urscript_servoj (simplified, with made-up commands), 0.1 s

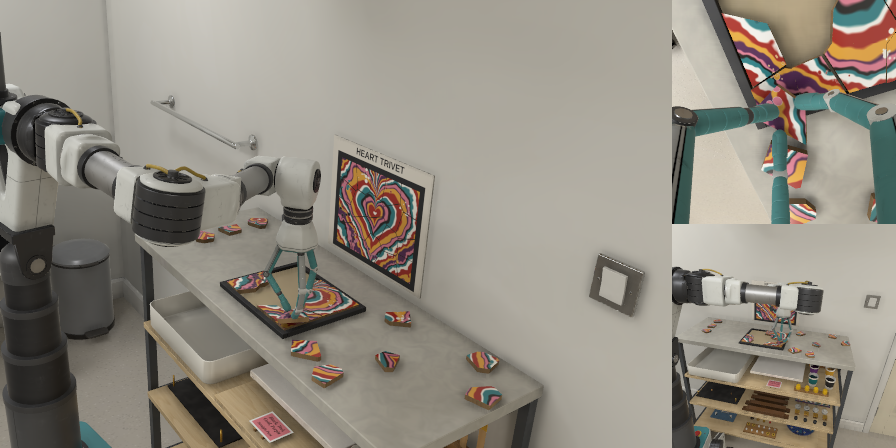R joints 87 99 -96 129 85 -83 87, 350 -504 54, 0 0 -100, 54 -84 -1, 24, tips 0 -12 196, 20 6 199, -20 7 200. Torso joints 390. Base. Camera -549 -1445 792, 68 63 -38, 70 -72 6
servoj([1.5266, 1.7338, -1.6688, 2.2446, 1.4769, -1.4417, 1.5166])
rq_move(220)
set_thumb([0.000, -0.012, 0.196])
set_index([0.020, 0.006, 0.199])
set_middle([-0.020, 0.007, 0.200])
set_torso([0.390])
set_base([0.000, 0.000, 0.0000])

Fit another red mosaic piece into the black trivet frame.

servoj([1.5253, 1.7002, -1.6626, 2.2812, 1.5220, -1.4215, 1.7910])
rq_move(242)
set_thumb([0.000, -0.013, 0.197])
set_index([0.006, 0.004, 0.195])
set_middle([-0.006, 0.004, 0.196])
set_base([0.000, 0.000, -0.0001])
